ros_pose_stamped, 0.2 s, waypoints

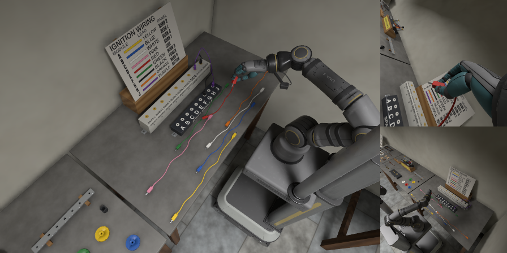R 358 55 1255, 51 22 -83, 65 54 54, 2, tips 13 29 104, 13 49 105, 6 38 52. Base. Camera 149 630 1873, 31 -43 -85, -81 -59 1
pose: {position: {x: 0.3576, y: 0.0554, z: 1.2552}, orientation: {x: 0.428, y: 0.857, z: 0.220, w: 0.186}}
gripper: {position: 0.0015}
thumb: {thumb_x: 0.0131, thumb_y: 0.0293, thumb_z: 0.1037}
index: {index_x: 0.0133, index_y: 0.0486, index_z: 0.1050}
middle: {middle_x: 0.0058, middle_y: 0.0382, middle_z: 0.0524}
base: {forward: 0.0000, left: 0.0000, turn_left: 0.000}

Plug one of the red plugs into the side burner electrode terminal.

pose: {position: {x: 0.3635, y: 0.0837, z: 1.2641}, orientation: {x: 0.428, y: 0.856, z: 0.221, w: 0.186}}
gripper: {position: 0.0000}
thumb: {thumb_x: 0.0158, thumb_y: 0.0509, thumb_z: 0.0940}
index: {index_x: 0.0183, index_y: 0.0257, index_z: 0.0940}
middle: {middle_x: 0.0058, middle_y: 0.0382, middle_z: 0.0522}
